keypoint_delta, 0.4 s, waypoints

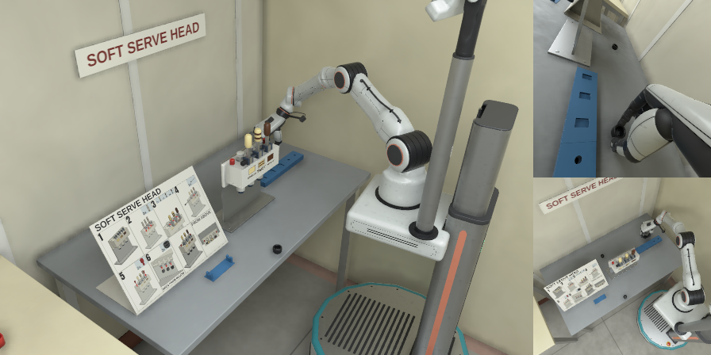R 19 1098 1921, 0 100 0, -91 0 -41, 13, tips 22 41 176, 22 88 178, 10 62 93, -14 59 82, -31 58 74. Base. Camera 1128, 1 53 85, 100 -1 0

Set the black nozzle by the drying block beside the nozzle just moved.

R517423464487499497512499506t501511497i502489497m500501497r499502498l500501498 B500500500
